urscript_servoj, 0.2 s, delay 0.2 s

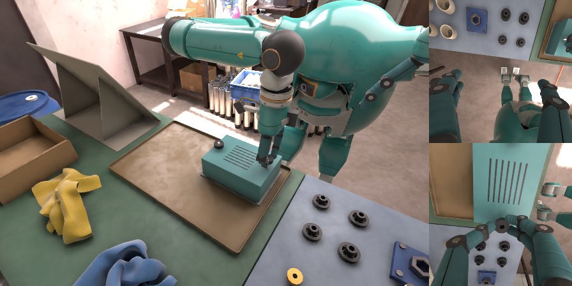R joints 124 49 -73 100 101 -94 -107, 486 -43 106, 0 -1 -100, -100 -9 0, 16, tips 0 -16 144, 12 15 145, -12 18 146. L joints 136 78 -67 117 -57 105 -15, 394 180 241, 0 0 -100, 0 -100 0, 126, tips 0 75 145, 12 -74 147, -12 -74 147. Torso joints 349. Base. Camera 873 73 477, -64 -43 -64, -52 85 -5
servoj([2.1606, 0.8632, -1.2730, 1.7408, 1.7689, -1.6486, -1.8604]) # right
rq_move(223) # right
set_thumb([0.000, -0.016, 0.144]) # right
set_index([0.012, 0.015, 0.145]) # right
set_middle([-0.012, 0.018, 0.146]) # right
servoj([2.3814, 1.3667, -1.1616, 2.0413, -0.9954, 1.8282, -0.2542]) # left
rq_move(0) # left
set_thumb([0.000, 0.075, 0.145]) # left
set_index([0.012, -0.074, 0.147]) # left
set_middle([-0.012, -0.074, 0.147]) # left
set_torso([0.349])
set_base([0.000, 0.000, 0.0000])

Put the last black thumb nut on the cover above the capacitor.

servoj([2.1487, 0.8624, -1.2766, 1.7470, 1.7573, -1.6396, -1.8581]) # right
rq_move(254) # right
set_thumb([0.000, 0.004, 0.135]) # right
set_index([0.012, 0.000, 0.139]) # right
set_middle([-0.012, -0.002, 0.138]) # right
set_base([0.000, 0.000, 0.0001])
